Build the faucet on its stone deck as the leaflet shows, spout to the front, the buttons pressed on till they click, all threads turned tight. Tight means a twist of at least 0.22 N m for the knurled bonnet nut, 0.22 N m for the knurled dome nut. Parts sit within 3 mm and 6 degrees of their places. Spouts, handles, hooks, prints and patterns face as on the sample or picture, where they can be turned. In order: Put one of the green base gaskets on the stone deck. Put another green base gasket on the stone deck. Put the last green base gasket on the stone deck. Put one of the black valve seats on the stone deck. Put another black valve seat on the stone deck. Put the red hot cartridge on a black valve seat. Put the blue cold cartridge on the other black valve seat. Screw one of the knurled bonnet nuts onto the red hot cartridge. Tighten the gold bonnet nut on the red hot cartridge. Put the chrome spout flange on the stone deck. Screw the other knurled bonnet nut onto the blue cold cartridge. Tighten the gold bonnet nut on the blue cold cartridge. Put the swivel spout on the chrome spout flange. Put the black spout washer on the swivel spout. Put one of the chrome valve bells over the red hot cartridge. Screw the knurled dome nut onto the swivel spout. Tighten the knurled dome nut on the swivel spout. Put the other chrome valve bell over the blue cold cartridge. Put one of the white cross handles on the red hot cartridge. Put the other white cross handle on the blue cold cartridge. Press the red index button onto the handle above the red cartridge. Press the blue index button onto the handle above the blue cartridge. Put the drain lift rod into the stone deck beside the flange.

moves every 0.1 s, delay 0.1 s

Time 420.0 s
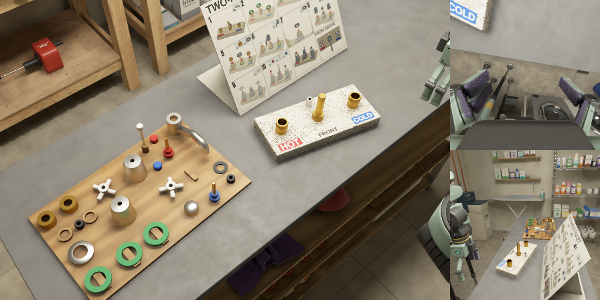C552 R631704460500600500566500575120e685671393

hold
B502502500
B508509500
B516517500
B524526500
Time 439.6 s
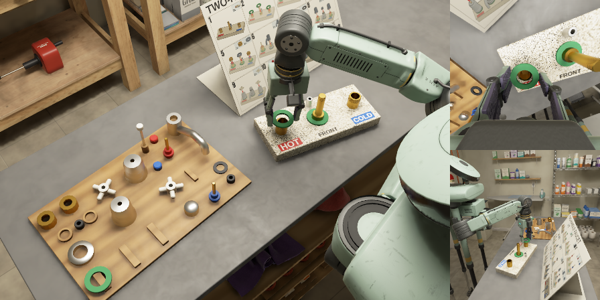C552 R534711444500600500600500507053e617675418

R500513500e504492494
R500515500e503496496
R500515500e503501498
R500513500
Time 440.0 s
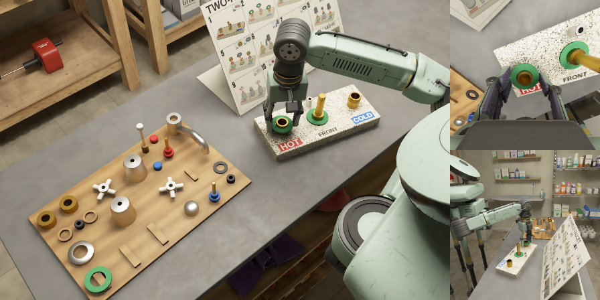C552 R534716443500600500600500507053e618672416

R500512500
R500510500
R500506500
R500503500
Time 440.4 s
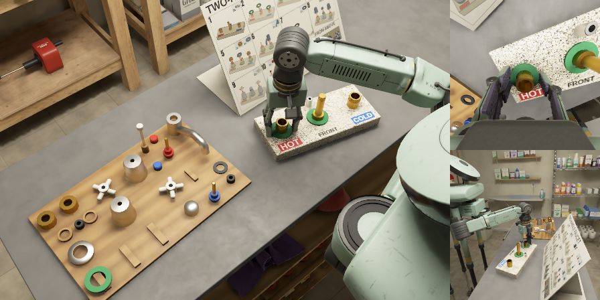C552 R534721443500600500600500507053e619675416

hold
hold
R500500500500500500513
hold
hold
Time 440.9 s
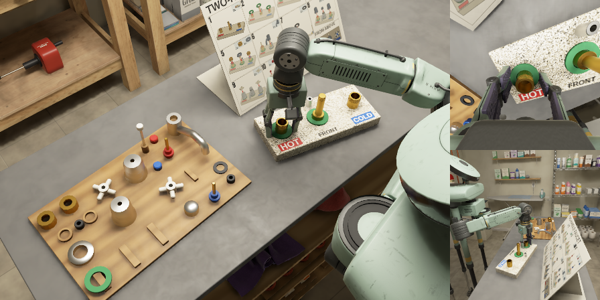C552 R534721443500600500600500507054e619675416

hold
hold
hold
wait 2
R500490500
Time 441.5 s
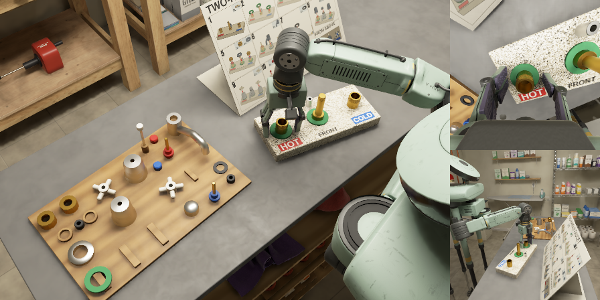C552 R534721443500600500600500507067e619675416

R499478499
R494469494
R487466487e487479500
R475471477e480476503
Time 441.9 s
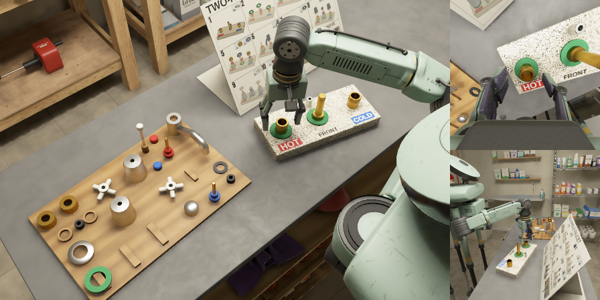C552 R531709441500600500600500507067e616669416

R466480467500500500508e474484510
R461489462
R460495462e465495518
R460498462e461500520
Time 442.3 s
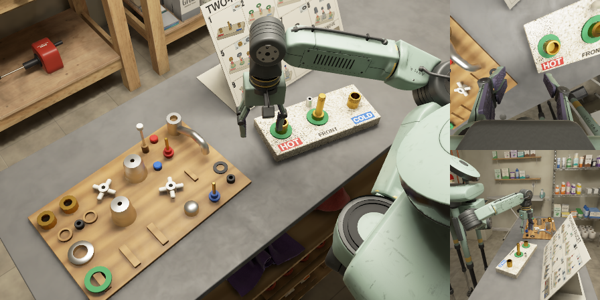C552 R516703426500600501600500507074e603663422

R459501461499500500500
R460502462
R460503461e453498514
R460504461e450503514
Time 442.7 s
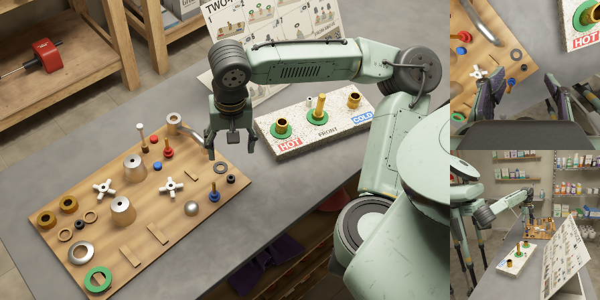C552 R501704412501600500600499507075e590661426

R459506462e445508513
R459506462e446503507
R459506461e443506504
R460507461e442507500
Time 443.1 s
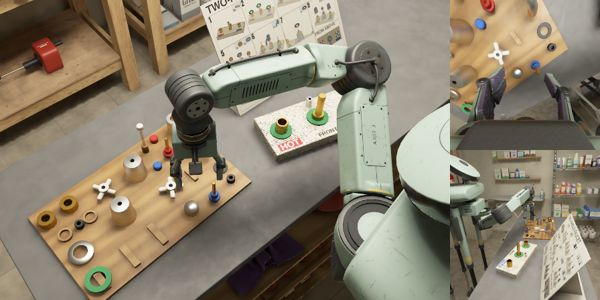C552 R483706395501600500600499507075e567662431

R460508462
R460508462
R460509462e445509488
R459510462e444513485
